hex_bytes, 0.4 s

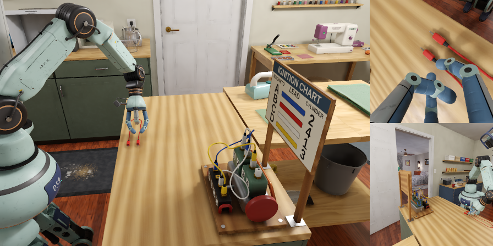R -211 606 1000, 6 82 -57, -11 57 81, 26, tips 0 28 103, 15 9 147, -15 9 147. Base. Camera 1514, 0 50 87, 100 1 0

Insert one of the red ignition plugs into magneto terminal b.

8077CC8C68047FC823D18800800800800800800800800800800800800
